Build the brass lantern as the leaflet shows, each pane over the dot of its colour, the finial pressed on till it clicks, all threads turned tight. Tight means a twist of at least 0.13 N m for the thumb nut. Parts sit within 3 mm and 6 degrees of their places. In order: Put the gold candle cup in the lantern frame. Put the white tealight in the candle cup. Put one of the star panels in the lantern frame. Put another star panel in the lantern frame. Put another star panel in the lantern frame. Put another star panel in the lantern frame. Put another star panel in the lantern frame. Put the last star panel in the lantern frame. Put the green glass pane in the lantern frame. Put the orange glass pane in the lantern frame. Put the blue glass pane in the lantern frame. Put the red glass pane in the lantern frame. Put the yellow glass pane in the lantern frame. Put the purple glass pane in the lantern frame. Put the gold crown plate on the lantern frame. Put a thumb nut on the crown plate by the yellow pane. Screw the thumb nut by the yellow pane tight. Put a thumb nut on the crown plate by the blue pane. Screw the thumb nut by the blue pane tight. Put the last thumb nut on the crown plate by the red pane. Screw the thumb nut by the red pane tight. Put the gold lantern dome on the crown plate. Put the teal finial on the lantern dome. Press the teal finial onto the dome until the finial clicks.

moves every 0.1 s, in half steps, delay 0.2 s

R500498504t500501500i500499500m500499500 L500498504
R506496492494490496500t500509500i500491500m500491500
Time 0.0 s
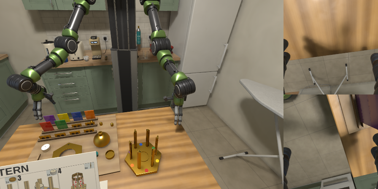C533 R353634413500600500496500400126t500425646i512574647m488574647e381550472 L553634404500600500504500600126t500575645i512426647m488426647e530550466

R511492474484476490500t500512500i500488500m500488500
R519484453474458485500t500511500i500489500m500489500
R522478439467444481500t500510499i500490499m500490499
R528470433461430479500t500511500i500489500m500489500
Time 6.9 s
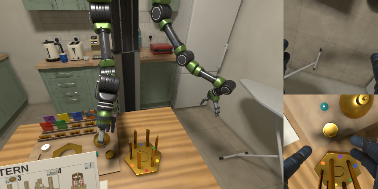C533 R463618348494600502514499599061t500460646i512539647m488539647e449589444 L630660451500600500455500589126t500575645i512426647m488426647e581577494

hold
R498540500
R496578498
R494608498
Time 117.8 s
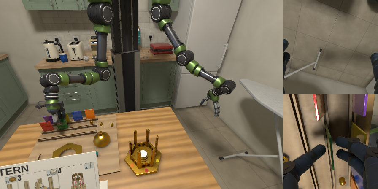C533 R387636389500600503479497598016t500483646i512516647m488516647e428600476 L630660451500600500455500589126t500575645i512426647m488426647e581577494

Rt500506500i500495500m500495500
Rt500506500i500495500m500495500
Rt500501500i500495500m500495500
Ri500495500m500495500
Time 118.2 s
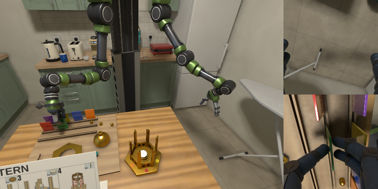C533 R387636389500600503479497598003t500490646i512510647m488510647e428601476 L630660451500600500455500589126t500575645i512426647m488426647e581577494

Rt500508497i500496498m500496498
Rt500515493i500493496m500493496
Rt500519490i500490494m500490494
Rt500517491i500489494
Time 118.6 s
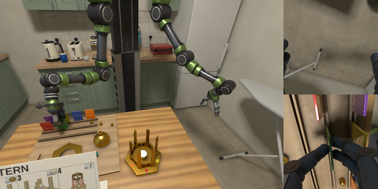C533 R387636389500600503479497598000t500490646i512507647m488507647e428601476 L630660451500600500455500589126t500575645i512426647m488426647e581577494

Ri500488495m500488495
hold
R504480502500496500500i500488495
R512450500500486500500
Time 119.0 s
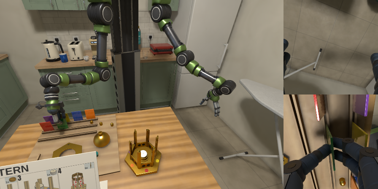C533 R387636389500600503479497598000t500493645i512508646m488508646e428601476 L630660451500600500455500589126t500575645i512426647m488426647e581577494

R532426493494460506500
R562420486482426512500
R586432484467398525500
R598444481453386535500
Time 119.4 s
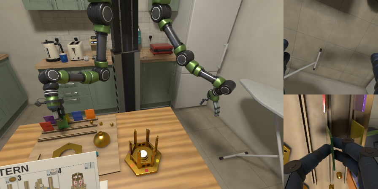C533 R391627388497600500462499593000t500493645i512508646m488508646e427600475 L630660451500600500455500589126t500575645i512426647m488426647e581577494

R600454483443384546500
R600460483439386552500
R600462481441388558500
R601464479446388563500
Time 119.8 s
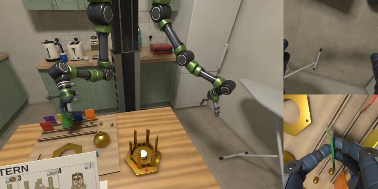C533 R406619384485593467415504552000t500493645i512508646m488508646e434602484 L630660451500600500455500589126t500575645i512426647m488426647e581577494

R605466477452388569500
R607468475458388575500
R611466473464390581500
R615466471470392585500
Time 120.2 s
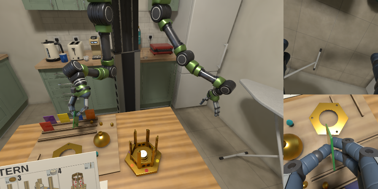C533 R422613380485573433403476496000t500493645i512508646m488508646e438602492 L630660451500600500455500589126t500575645i512426647m488426647e581577494

R617466471476394589500
R619466469478396593500
R619466469480398595500
R621466469483398596500
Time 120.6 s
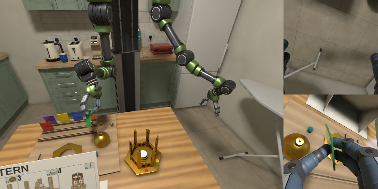C533 R441608375498557418441433455000t500493645i512508646m488508646e437602490 L630660451500600500455500589126t500575645i512426647m488426647e581577494

R623468467483400596500
R623468467481400597500
R623470467481402597500t500515493i500487494m500487494
R623470467479402599500
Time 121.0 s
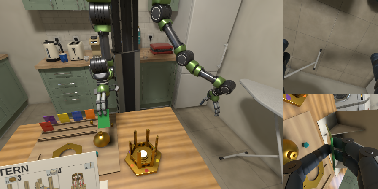C533 R459603370514552416503415448000t500493645i512508646m488508646e438602483 L630660451500600500455500589126t500575645i512426647m488426647e581577494

R625472467481402599500
R625474465485400598500
R623474465491398596500
R621478465501396596500
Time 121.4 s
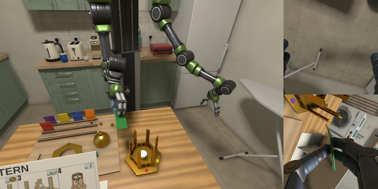C533 R482599364532556423574435483000t500493645i512507646m488507646e446600471 L630660451500600500455500589126t500575645i512426647m488426647e581577494

R617480465514396592500
R611486465528398589500
R597490467548406581500
R579498472570418574500
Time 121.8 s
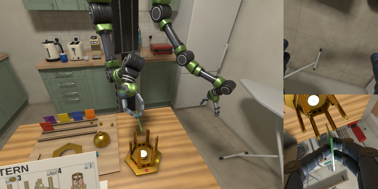C533 R499596359536573442593474525000t500493645i512507646m488507646e454596461 L630660451500600500455500589126t500575645i512426647m488426647e581577494

R559506478580436564500
R540520485571454550500
R522526493553470533500
R508522500
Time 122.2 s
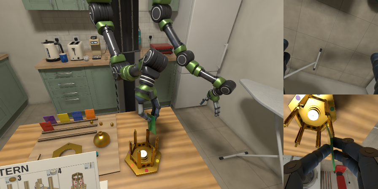C533 R513598355514599492579494561000t500493645i512507646m488507646e474576436 L630661451500600500455500589126t500575645i512426647m488426647e581577494

hold
R498502504504498502500
hold
R498498500500500500500
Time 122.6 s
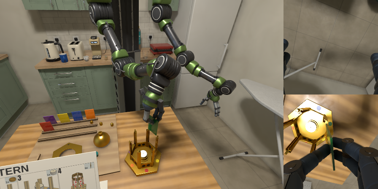C533 R514601355507600505575491565000t500493645i512507646m488507646e477570432 L630661451500600500455500589126t500575645i512426647m488426647e580577495

R498500500
R498504496502500498500
R500508494504500496500
R500510494
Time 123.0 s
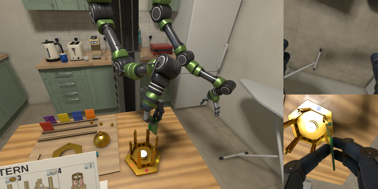C533 R514601355507600506575491565000t500493645i512507646m488507646e477570432 L630661451500600500455500589126t500575645i512426647m488426647e581577494

R500510496502500496500
R498512498
R498512500
R498510502
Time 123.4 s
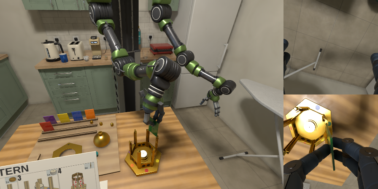C533 R514603354509599508575488565000t500493645i512507646m488507646e476569431 L630661451500600500455500589126t500575645i512426647m488426647e581577494

hold
hold
hold
hold
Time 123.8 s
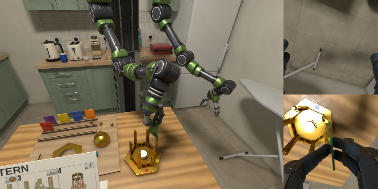C533 R514604354509599508575488565000t500493645i512507646m488507646e476569431 L630661451500600500455500589126t500575645i512426647m488426647e581577494

hold
hold
R496498502
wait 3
R496522502
R496548502
R496576502
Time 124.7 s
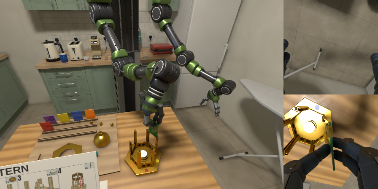C533 R514604354509599508575488565000t500493645i512507646m488507646e476570431 L630661451500600500455500589126t500575645i512426647m488426647e581577494

R496588500
R496586500
R496576502t500514494
R496552502
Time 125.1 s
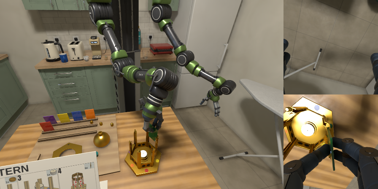C533 R514616354509599508575488565000t500493645i512507646m488507646e475572433 L630661451500600500455500589126t500575645i512426647m488426647e581577494

hold
hold
hold
hold
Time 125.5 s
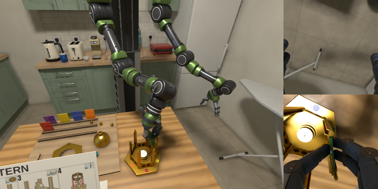C533 R514624354509599508575488565000t500493646i512508646m488507646e474573433 L630661451500600500455500589126t500575645i512426647m488426647e581577494

Rt500511495i500490495m500490495
Rt500504499i500497499m500496499
Rt500499500i500501500m500501500
Rt500498500i500502500m500502500
Rt500497500i500503500m500503500
R498500502t500496500i500504500m500504500
Rt500492500i500506500m500507500
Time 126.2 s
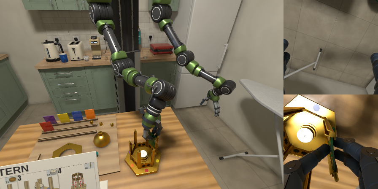C533 R514624354509599508575488565003t500491646i512510647m488510647e474573433 L630661451500600500455500589126t500575645i512426647m488426647e581577494

Rt500494500i500504500m500504500
hold
hold
hold
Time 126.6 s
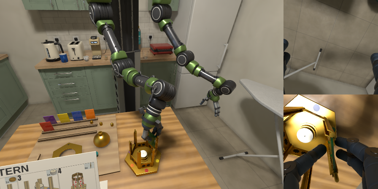C533 R514624354509599508575488565015t500483646i512515647m488515647e474573434 L630661451500600500455500589126t500575645i512426647m488426647e581577494

hold
R498466502
R496436502496504498500i500501500m500501500
R486422508480516487500
R472430519459532473500
R457448531443552457500
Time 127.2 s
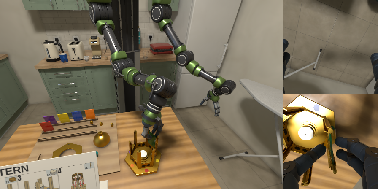C533 R514617353511599505576489564015t500483646i512516647m488516647e474574434 L630661451500600500455500589126t500575645i512426647m488426647e581577494

R443462542432570442500
R431476550436586430500
R421484554450596421500
R413490556468604415500
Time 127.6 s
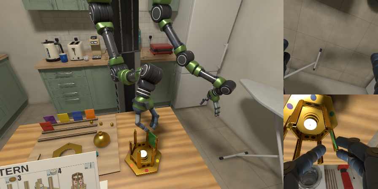C533 R507610358532589466590483540016t500483646i512516647m488516647e462590452 L630661451500600500455500589126t500575645i512426647m488426647e581577494

R410494558488606412500
R406498559506608410500
R406500559518608410500
R404502559528606409500
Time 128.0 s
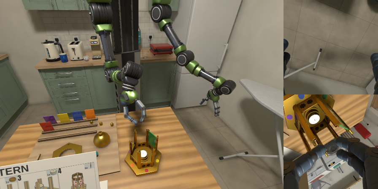C533 R494608366539565435582443493016t500483646i512516647m488516647e449599470 L630660451500600500455500589126t500575645i512426647m488426647e581577494

R406504559532604411500
R406506559534604411500
R407508556532604411500
R409510556532604409500
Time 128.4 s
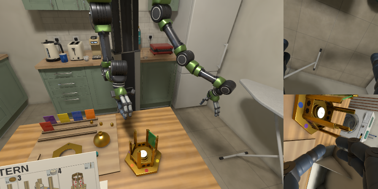C533 R479609374528559424529419448016t500483646i512516647m488516647e441601480 L630660451500600500455500589126t500575645i512426647m488426647e581577494

R409510556530606409500
R411512556532606411500
R411512556532608413500
R413512554536610417500
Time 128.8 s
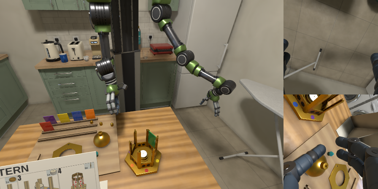C533 R466610382515561422465430438016t500483646i512516647m488516647e437602489 L630660451500600500455500589126t500575645i512426647m488426647e581577494

R415512552538612421500
R417512548544612427500
R419514546548614433500
R421516544554616441500
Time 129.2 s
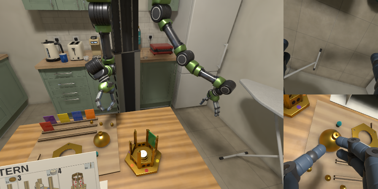C533 R452612390500572431411469467016t500483646i512516647m488516647e437602501 L630660451500600500455500589126t500575645i512426647m488426647e581577494

R423516542561616448500
R425516540563618456500
R427518538565620464500
R427520538561624470500
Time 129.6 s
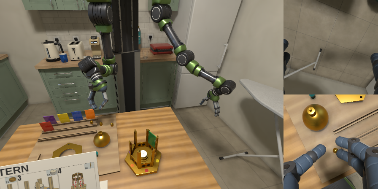C533 R438616398491593465405503532016t500483646i512516647m488516647e439602501 L630660451500600500455500589126t500575645i512426647m488426647e581577494

R427524540555628477500
R431528538542622483500
R441532536526606489500
R457530527512578496500
